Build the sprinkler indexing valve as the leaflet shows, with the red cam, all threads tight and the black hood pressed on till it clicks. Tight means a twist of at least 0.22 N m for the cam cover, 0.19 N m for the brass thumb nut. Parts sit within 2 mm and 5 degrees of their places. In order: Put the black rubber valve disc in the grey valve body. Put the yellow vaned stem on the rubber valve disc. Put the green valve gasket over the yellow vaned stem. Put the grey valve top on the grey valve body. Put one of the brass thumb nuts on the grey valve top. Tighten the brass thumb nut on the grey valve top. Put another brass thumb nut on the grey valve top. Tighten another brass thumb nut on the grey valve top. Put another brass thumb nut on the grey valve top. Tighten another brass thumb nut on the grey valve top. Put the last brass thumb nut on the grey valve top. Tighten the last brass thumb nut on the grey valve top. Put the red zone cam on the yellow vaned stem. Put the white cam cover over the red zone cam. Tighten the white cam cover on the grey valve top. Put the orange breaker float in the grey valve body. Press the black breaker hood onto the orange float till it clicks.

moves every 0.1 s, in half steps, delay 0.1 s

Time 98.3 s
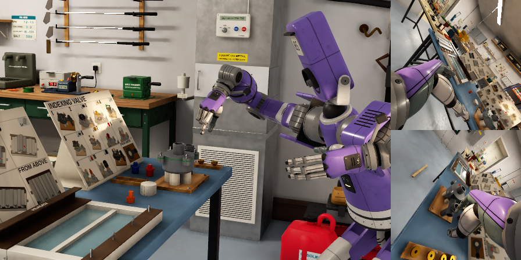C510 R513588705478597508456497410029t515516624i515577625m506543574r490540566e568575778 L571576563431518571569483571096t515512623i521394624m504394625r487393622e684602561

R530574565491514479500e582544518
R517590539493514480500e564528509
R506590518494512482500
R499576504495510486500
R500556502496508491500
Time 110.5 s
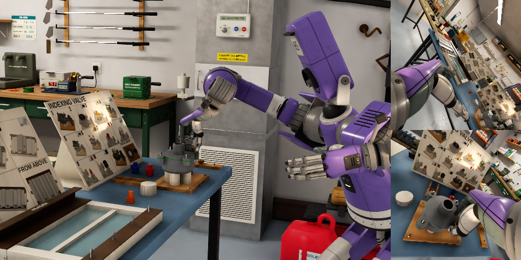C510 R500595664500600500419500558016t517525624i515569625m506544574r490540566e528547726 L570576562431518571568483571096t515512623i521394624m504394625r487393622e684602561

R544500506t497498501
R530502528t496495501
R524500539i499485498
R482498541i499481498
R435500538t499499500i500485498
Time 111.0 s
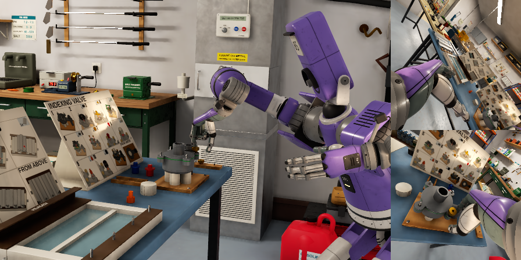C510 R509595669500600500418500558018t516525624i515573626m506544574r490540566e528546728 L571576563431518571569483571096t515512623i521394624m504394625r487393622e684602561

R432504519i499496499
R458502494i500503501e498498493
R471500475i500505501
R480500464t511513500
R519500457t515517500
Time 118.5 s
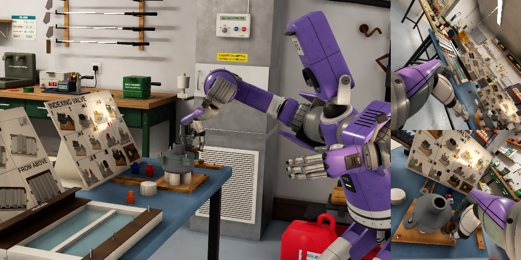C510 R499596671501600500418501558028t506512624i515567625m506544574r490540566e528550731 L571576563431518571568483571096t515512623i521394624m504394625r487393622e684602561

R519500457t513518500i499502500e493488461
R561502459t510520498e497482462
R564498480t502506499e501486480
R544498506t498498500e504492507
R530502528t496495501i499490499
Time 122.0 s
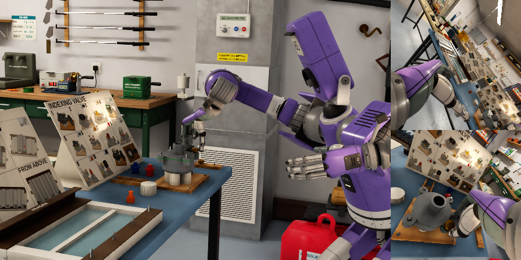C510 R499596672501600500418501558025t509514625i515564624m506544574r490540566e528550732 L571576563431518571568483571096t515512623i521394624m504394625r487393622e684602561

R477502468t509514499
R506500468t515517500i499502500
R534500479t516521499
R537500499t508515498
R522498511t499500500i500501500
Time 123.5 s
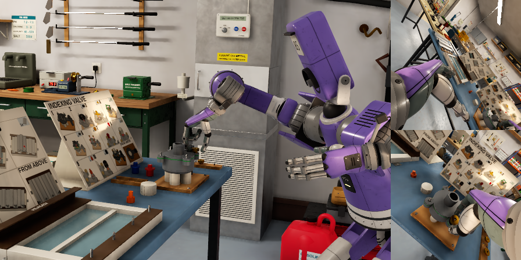C510 R503596668500600500400500504018t515524624i515570625m506544574r490540566e531553740 L571576563431518571569483571096t515512623i521394624m504394625r487393622e684602561

R500500500498474501500
hold
hold
R500500500t500503500i500497500
Rt500505500i500495500
Ri500495500
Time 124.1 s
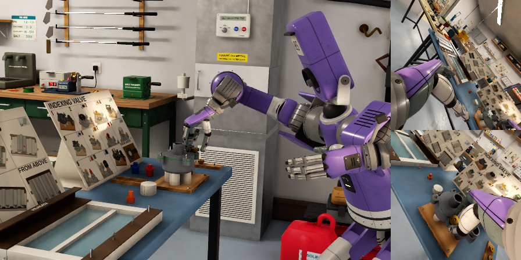C510 R503596668500600500401499484017t515524624i515569625m506544574r490540566e534556747 L571576563431518571568483571096t515512623i521394624m504394625r487393622e684602561

Rt500504500i500495500
Rt500499500i500495500
Rt501506498i501493498
Rt502523492i504478491m500500498r500500498
Rt504537483i507466482m500500497r500500497
Rt505541480i507462479m500500497
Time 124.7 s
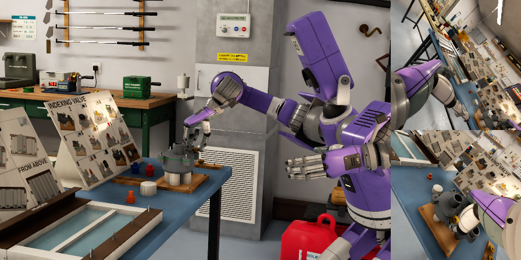C510 R503596668500600500401500484009t515529624i516563625m506544573r490540565e534556747 L571576563431518571568483571096t515512623i521394624m504394625r487393622e684602561

Rm500500497r500500497
Rm500500497r500500497
Rm500500497
Rm500500497r500500497
R500500500500502500500
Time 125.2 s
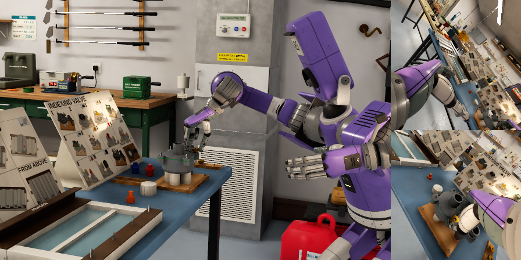C510 R503596668500600499401500484008t515530624i516562625m506544568r490540561e534556747 L571576563431518571568483571096t515512623i521394624m504394625r487393622e684602561

R500500500500512500500m500500497r500501497
R500500500500524500500
R500500500500532500500m500500497r500501498
R500500500500534500500
R500500500502534499500
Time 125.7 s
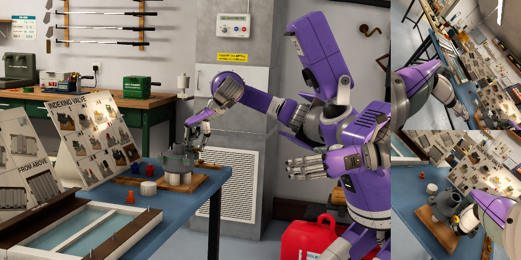C510 R503596667499600499400499502008t512531623i516562625m506544564r490542557e533554744 L571576563431518571568483571096t515512623i521394624m504394625r487393622e684602561

R500500502502534499500t510539480m500501499r500501499
R500500502500534500500
R501498502500534500500
R501498502500534500500e493484470
R501500502500532500500
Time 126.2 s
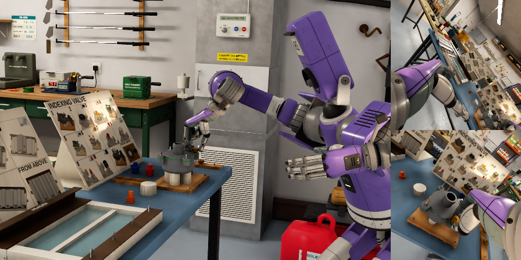C510 R503596667500600499405500532008t510531623i517562625m506545563r490543556e529552736 L571576563431518571568483571096t515512623i521394624m504394625r487393622e684602561

R501498502500520500500t514539480i506463479
hold
hold
hold
R501500502500514498500t515539480
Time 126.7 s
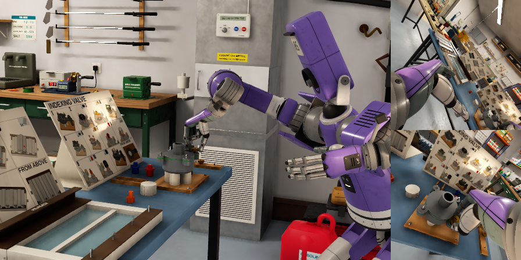C510 R503596667499600499409500542008t510531623i517562625m506545563r490543556e528550732 L571576563431518571568483571096t515512623i521394624m504394625r487393622e684602561

R501500502500528498500
R502498500500534500500
R502498500500532500500
R502500500500520500500
Rt515540480
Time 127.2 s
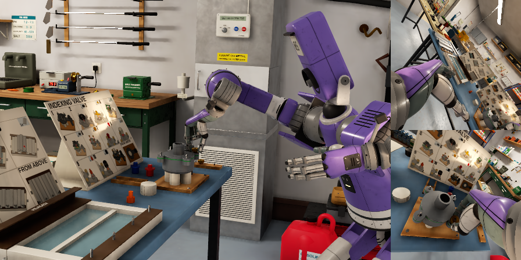C510 R503596667500600499421500562008t511531623i517562625m506545563r490543556e527549728 L571576563431518571568483571096t515512623i521394624m504394625r487393622e684602561

hold
R502498500500502498500
Rt516540479i507463480
hold
R502500500500502500500
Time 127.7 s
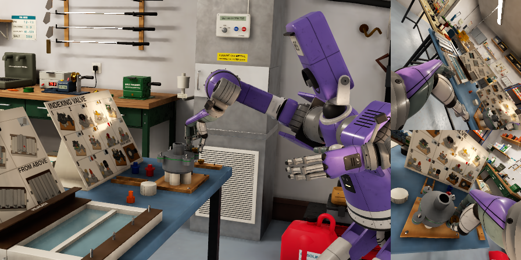C510 R503596668500600500423500563008t513530624i516562625m506545563r490543556e527549726 L571576563431518571568483571096t515512623i521394624m504394625r487393622e684602561

R500500500500514500500i508464481e505480489
R500500500500524500500
R500498500500520500500e504480484
hold
hold
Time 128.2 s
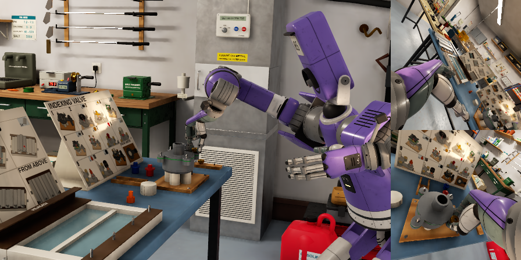C510 R503596668500600500430500572009t514530624i515562625m506545563r490543556e527546724 L571576563431518571568483571096t515512623i521394624m504394625r487393622e684602561

hold
Rt508522493i503481493
Rt499500500i500499500
Rt500499500i500501500
Rt501499500i500501500
Rt502499500i500502500
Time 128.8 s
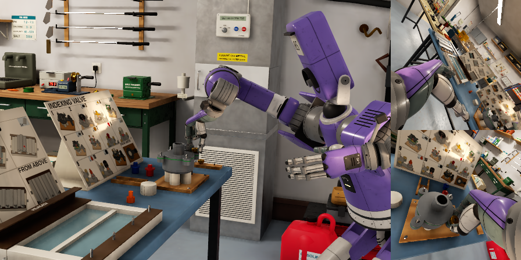C510 R503596668500600500430500572012t512528624i515564625m506545563r490543556e528545724 L571576563431518571568483571096t515512623i521394624m504394625r487393622e684602561

Rt501498500i500502500
Rt501494500i500506500m500499504r500499504
Rt501496500m500499506r500499505
Rt501498500i500502500m500500506r500499506
Rm500500506r500499506
Rm500500502r500499505
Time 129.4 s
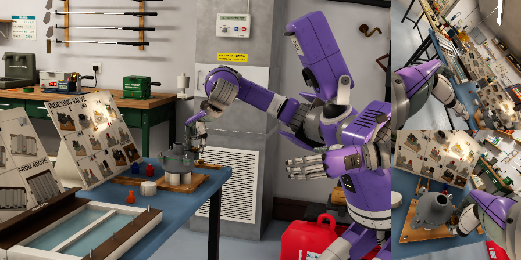C510 R503596668500600500431500572020t514523624i515571625m506544568r490541561e527545724 L571576563431518571568483571096t515512623i521394624m504394625r487393622e684602561

Rm500500502
Rm500500502
hold
Rm500500502
R500486500t501498500i500502500m500500502
R500462500500496500500
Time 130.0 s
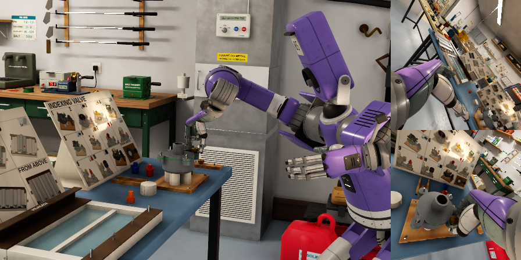C510 R503596668500600500431500572019t515523624i515570625m507544573r490540566e527545724 L571576563431518571568483571096t515512623i521394624m504394625r487393622e684602561

R503450515500486500500t500498500
R504464542500474500500
R505482565500466500500
R507500576500462500500
R507510576500462500500
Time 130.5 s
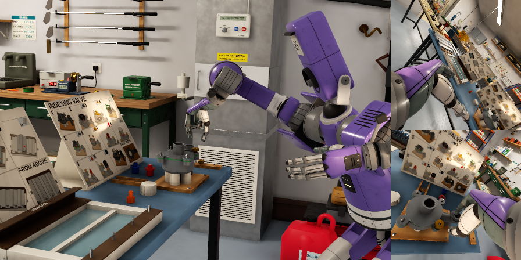C510 R504588677500600500418500557022t515521624i515572625m507544574r490540566e532545735 L571576563431518571569483571096t515512623i521394624m504394625r487393622e684602561

R507514574500462500500
R507514574500462500500e548566592
R507514576500462500500e555578589
R506516578500462498500e564578583
R506514578500462500500
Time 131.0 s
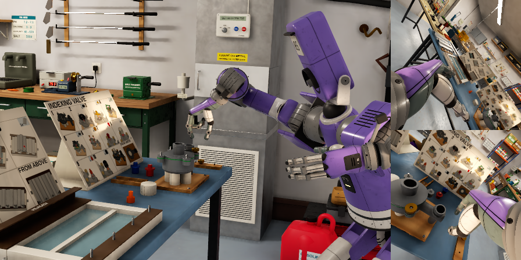C510 R505591697500600499403500525022t515521624i515572625m507544574r490540566e543560760 L571576563431518571568483571096t515512623i521394624m504394625r487393622e684602561

R508516576500462500500
R508518576500462500500
R506526571500462500500
R505538565500462500500
R506552553500462500500
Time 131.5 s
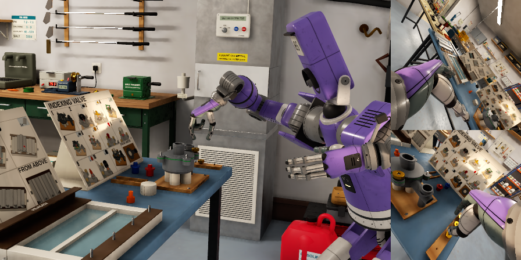C510 R507597716500600499400500491022t515521624i515572625m507544574r490540566e566576777 L571576563431518571569483571096t515512623i521394624m504394625r487393622e684602561

R504564536500462500500
R502568519502464500500
R500560508502470500500
R501544502500478500500
R500520500
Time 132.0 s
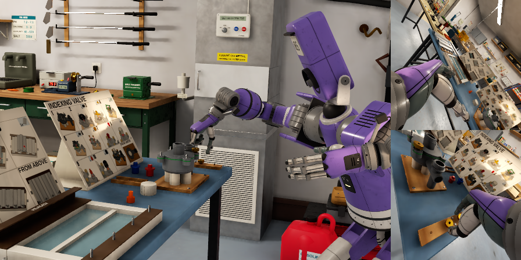C510 R508612723500600500408500461022t515521624i515572625m507544574r490540566e582584782 L571576563431518571568483571096t515512623i521394624m504394625r487393622e684602561

hold
R500498500500500500500
R500498500
hold
R500508500
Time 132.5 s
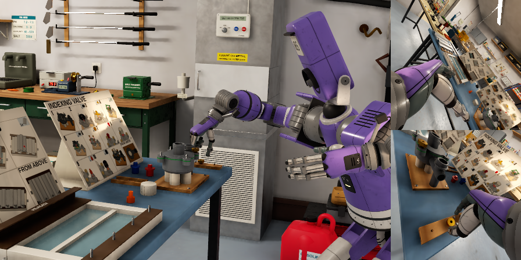C510 R508614723500600500409500458022t515521624i515572625m507544574r490540566e583584782 L571576563431518571568483571096t515512623i521394624m504394625r487393622e684602561

R500520500
R500528500
R500526498
R500516498
hold
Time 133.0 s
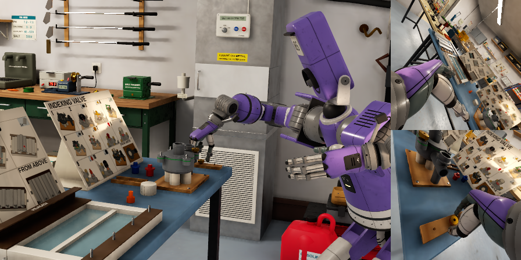C510 R508619723500600500409500458022t515521624i515572625m507544574r490540566e584584783 L571576563431518571568483571096t515512623i521394624m504394625r487393622e684602561

R500502500
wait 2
Rt500506500i500495500
Rt500511500i500489500
Rt500502500i500498500
Rt500506499i500495499m500500498r500500499
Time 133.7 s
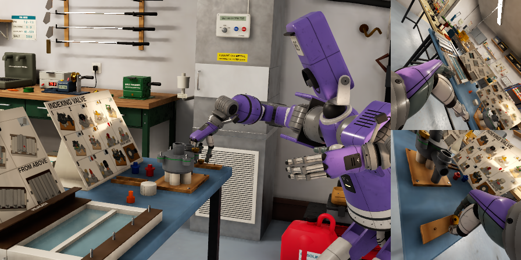C510 R508619723500600500409500459014t515526624i515567626m507544574r490540566e584584783 L571576563431518571568483571096t515512623i521394624m504394625r487393622e684602561

Rt500501499m499500500r500500501
Rt501506499i501492499m500500498r500500499
Rt501507498i501491498m500500497r500500497
Rt501508498
Rm500500497r500500497
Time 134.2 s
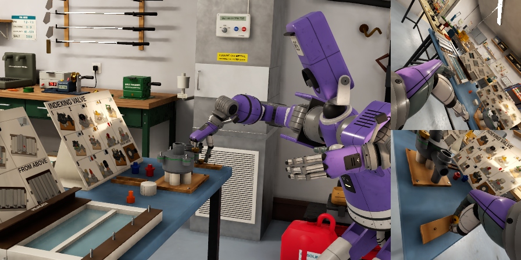C510 R508619723500600500409500459010t515528624i516563625m506544572r490540564e584584783 L571576563431518571568483571096t515512623i521394624m504394625r487393622e684602561

Rm500500497r500500497
Rm500500497
Rm500500497r500500497
hold
R500484500t500508499m500500497r500501497
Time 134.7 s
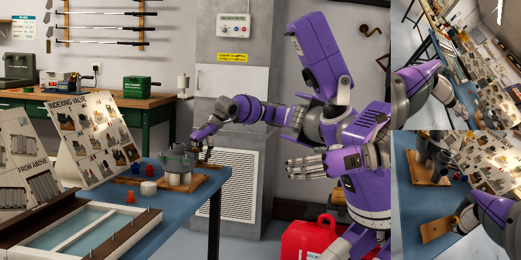C510 R508619723500600500409500458010t515529624i515563625m507544567r490540560e584584783 L571576563431518571568483571096t515512623i521394624m504394625r487393622e684602561

R500456500
R499426498m500500497
R497404495m500501498r500501499
R489400479
R477414449
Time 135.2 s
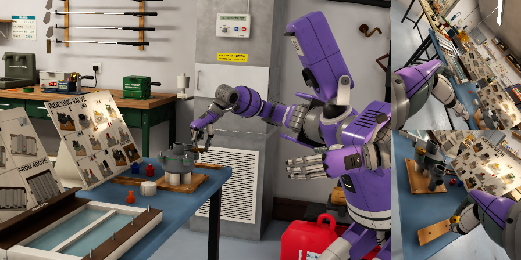C510 R507605722500600500409500459010t515529624i515563625m507544563r490542557e580582782 L571576563431518571568483571096t515512623i521394624m504394625r487393622e684602561

R463436421
R457458405
R454474401
R454480399e412458440
R453480396e417452433
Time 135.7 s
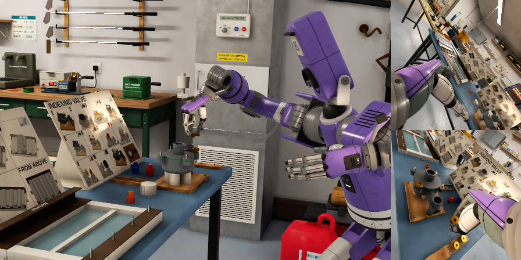C510 R498590703501600500409501459011t515529624i515563625m507545563r490542556e556571772 L571576563431518571568483571096t515512623i521394624m504394625r487393622e684602561

R453478396e423454426
R452480398
R453482396
R452482398
R454484399
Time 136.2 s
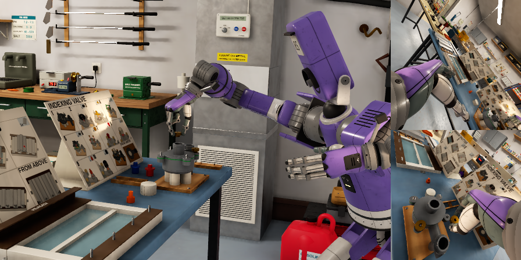C510 R486585676501600500409501458011t515529624i515563625m507545563r490542556e536560752 L571576563431518571568483571096t515512623i521394624m504394625r487393622e684602561

R457498405
R464520419e470490429
R476538447
R487544478
R495536497
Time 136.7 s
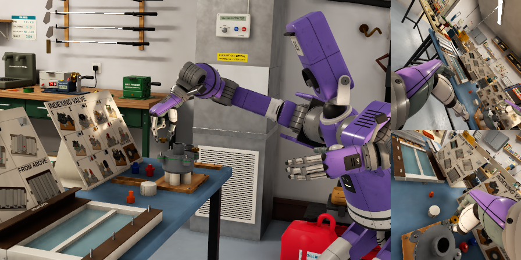C510 R476587654501600500409501459011t515529624i515563625m507545563r490542556e526557732 L571576562431518571568483571096t515512623i521394624m504394625r487393622e684602561

R500520502
hold
hold
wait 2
R500502502
R500506502
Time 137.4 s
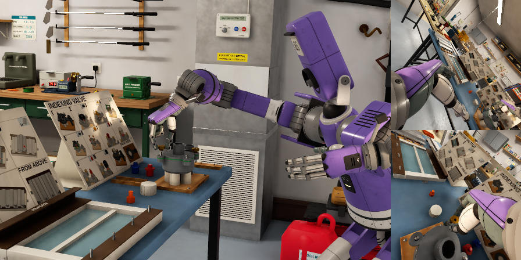C510 R476592653500600500409500459011t515529624i515563625m507545563r490542556e526559732 L571576563431518571568483571096t515512623i521394624m504394625r487393622e684602561

R500510502
R500512500
R500510500
R500510500
R500508500
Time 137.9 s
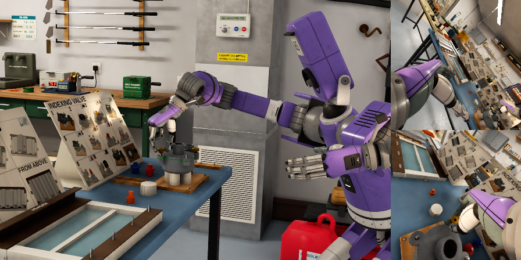C510 R476594653500600500409500458011t515529624i515563625m507545563r490542556e526560733 L571576563431518571568483571096t515512623i521394624m504394625r487393622e684602561

hold
hold
R500502500500538500500
R500502500500576500500e490476454
R500500500502594500500
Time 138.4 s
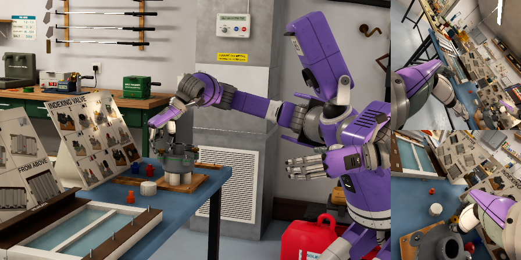C510 R476595653501600500405500468011t515529624i515563625m507545563r490542556e525560731 L571576563431518571568483571096t515512623i521394624m504394625r487393622e684602561

R500500500502596500500
R500502500502598500500
R500502500502590500500e495480419
R502500499502558500500
hold
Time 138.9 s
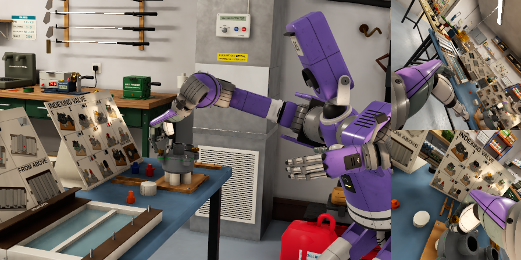C510 R476595653500600500413501549011t514529624i515563625m507545563r490542556e522555712 L571576563431518571568483571096t515512623i521394624m504394625r487393622e684602561

R502502500
R500500500500500500500
Rt502505499i501494499r500501500
Rt500502500i500498500r500501500
Rt500499500i500501500r500499500
R500502500t500499500r500499500
Rt500498500i500502500
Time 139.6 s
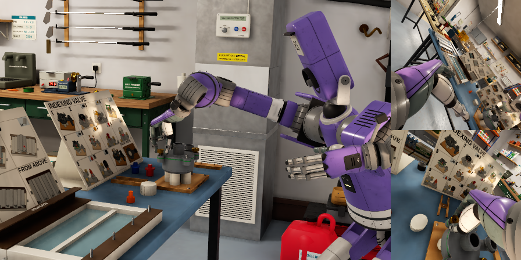C510 R476595653500600500418500557012t514528625i515565626m507545563r490542556e522554709 L571576563431518571568483571096t515512623i521394624m504394625r487393622e684602561

Rt500497500i500502500
Rt500496500i500503500
Rm500499503r500499503
Rt501498500i500502500m500499506r500499505
Rr500499505
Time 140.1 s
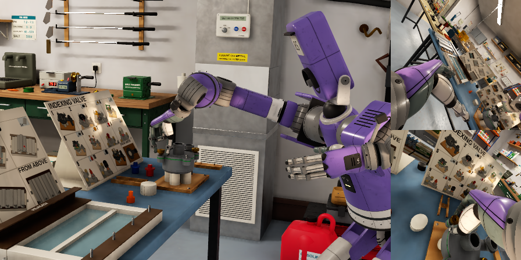C510 R476595653500600500418500557018t514524624i515569626m507544564r490541558e522554710 L571576563431518571568483571096t515512623i521394624m504394625r487393622e684602561

Rt501500500m500500506r500499506
Rm500500505r500499505
Rm500499504
Rm499500502
Rm499500502
hold
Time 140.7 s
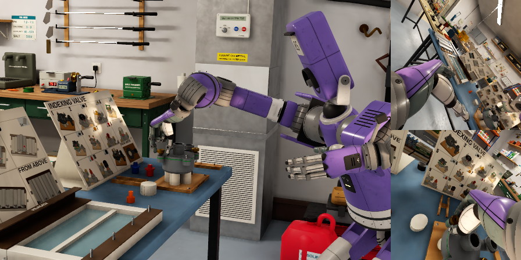C510 R476595653500600500418500557018t515524624i515570626m506543573r490540566e522554710 L571576563431518571568483571096t515512623i521394624m504394625r487393622e684602561

R494498492m500500501
R492498484
R510498476
R528500476e505484487
R533500491e508476502
R531500509e508478518
